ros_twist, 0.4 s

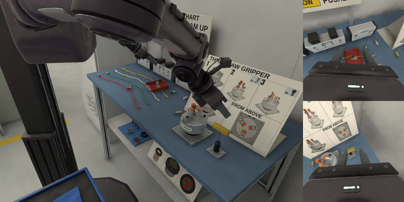R 546 -186 221, 64 9 -77, 14 -99 0, 36. L 388 420 173, 77 7 -64, 8 -100 0, 60. Base. Camera 270 -707 581, 8 85 -51, 100 -9 0

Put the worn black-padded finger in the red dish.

finished: true
